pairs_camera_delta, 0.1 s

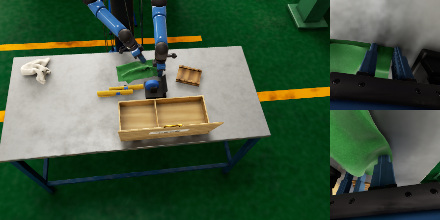R -137 -318 1798, 43 52 74, -19 -75 64, 0. L -36 -237 1767, -7 48 88, 18 87 -46, 30. Base. Camera 2312, 8 -48 -88

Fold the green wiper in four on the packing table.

R: position x=-1 y=+1 z=+3 rotation rx=+0.2 ry=-0.3 rz=+0.1 grip=+1 | L: position x=+0 y=+2 z=+0 rotation rx=+0.1 ry=+0.0 rz=+0.0 grip=-1 | base forward=+0 left=+0 turn_left=+0.0
